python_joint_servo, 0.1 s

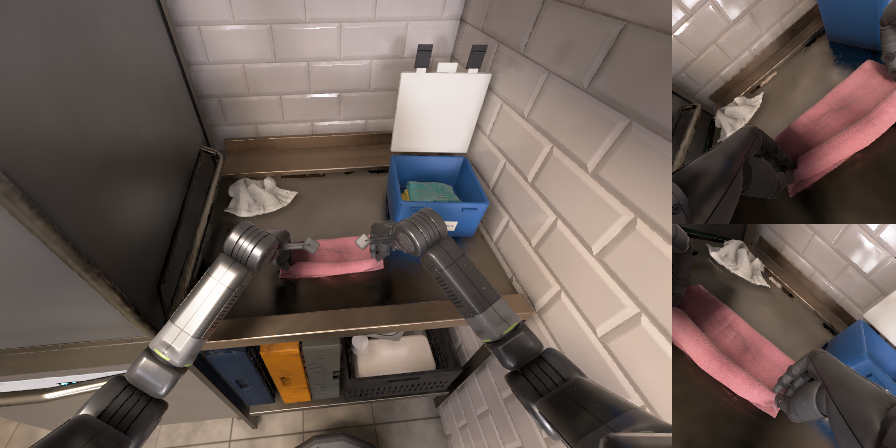R joints 26 22 -28 99 20 -75 24, 515 -159 891, -1 5 -100, 99 13 0, 0, tips 14 43 124, 23 54 126, 3 53 125, -13 54 122, -28 55 109. L joints 30 13 -37 96 10 -79 35, 513 73 889, -1 -5 -100, -100 8 0, 0, tips 15 -41 124, 23 -55 126, 5 -52 126, -13 -53 122, -28 -54 110. Torso joints 382. Base. Head -6 46. Camera 72 -9 1476, 69 -7 -72, -10 -100 0
right.servo_j([0.456, 0.386, -0.490, 1.719, 0.354, -1.313, 0.423])
right.gripper.move(0.000)
right.move_thumb(0.014, 0.043, 0.124)
right.move_index(0.023, 0.054, 0.126)
right.move_middle(0.003, 0.053, 0.125)
right.move_ring(-0.013, 0.054, 0.122)
right.move_little(-0.028, 0.055, 0.109)
left.servo_j([0.521, 0.230, -0.646, 1.668, 0.182, -1.377, 0.607])
left.gripper.move(0.000)
left.move_thumb(0.015, -0.041, 0.124)
left.move_index(0.023, -0.055, 0.126)
left.move_middle(0.005, -0.052, 0.126)
left.move_ring(-0.013, -0.053, 0.122)
left.move_little(-0.028, -0.054, 0.110)
torso.move(0.382)
base.move(0.000, 0.000, 0.000)
head.move(-0.098, 0.798)

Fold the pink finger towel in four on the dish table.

right.servo_j([0.458, 0.385, -0.490, 1.719, 0.354, -1.314, 0.423])
right.gripper.move(0.021)
right.move_thumb(0.015, 0.028, 0.124)
right.move_index(0.021, 0.067, 0.126)
right.move_middle(0.004, 0.065, 0.125)
right.move_ring(-0.012, 0.061, 0.123)
right.move_little(-0.028, 0.063, 0.109)
left.servo_j([0.522, 0.230, -0.645, 1.670, 0.183, -1.380, 0.607])
left.gripper.move(0.020)
left.move_thumb(0.015, -0.028, 0.125)
left.move_index(0.021, -0.066, 0.125)
left.move_middle(0.004, -0.065, 0.126)
left.move_ring(-0.012, -0.063, 0.122)
left.move_little(-0.028, -0.064, 0.110)
head.move(-0.097, 0.799)
